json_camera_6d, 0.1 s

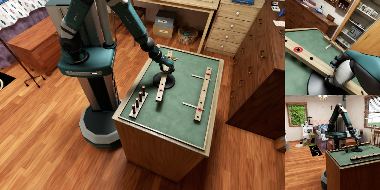R 149 -157 977, 5 46 88, 96 23 -18, 24, tips 14 27 124, 24 65 125, 6 66 125. Base. Camera 767, -1 -61 -79
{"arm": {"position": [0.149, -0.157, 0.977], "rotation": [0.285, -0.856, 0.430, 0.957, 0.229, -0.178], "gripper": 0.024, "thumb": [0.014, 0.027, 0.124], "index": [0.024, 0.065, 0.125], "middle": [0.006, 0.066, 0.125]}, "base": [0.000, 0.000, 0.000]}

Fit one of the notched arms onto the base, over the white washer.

{"arm": {"position": [0.149, -0.155, 0.979], "rotation": [0.286, -0.855, 0.432, 0.957, 0.229, -0.180], "gripper": 0.010, "thumb": [0.015, 0.031, 0.123], "index": [0.023, 0.063, 0.125], "middle": [0.006, 0.064, 0.125]}, "base": [0.000, 0.000, 0.000]}
